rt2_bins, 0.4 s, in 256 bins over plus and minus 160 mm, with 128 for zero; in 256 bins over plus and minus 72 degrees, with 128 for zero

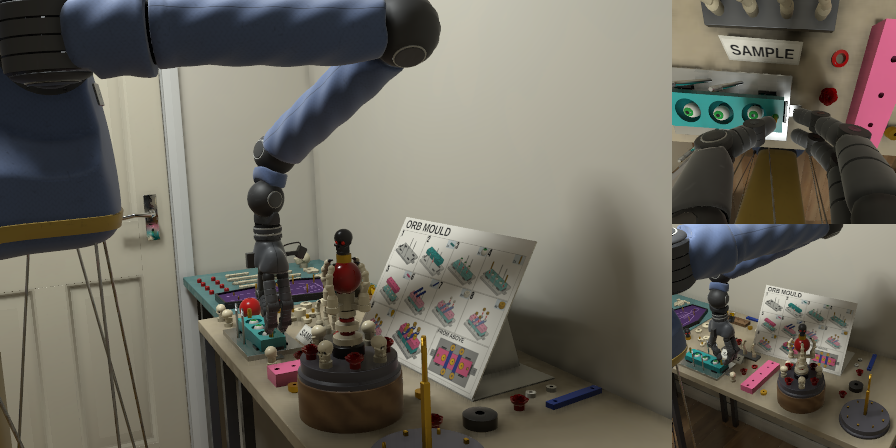R 467 -20 77, -1 1 -100, 1 -100 -1, 20, tips 0 -22 177, 15 21 178, -15 20 178. Base. Camera 50 -1443 505, 37 92 -15, 92 -38 -5

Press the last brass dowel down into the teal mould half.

0 128 128 122 128 128 128 215 128 128 128 128 128 128 128 128 128 128 128 128
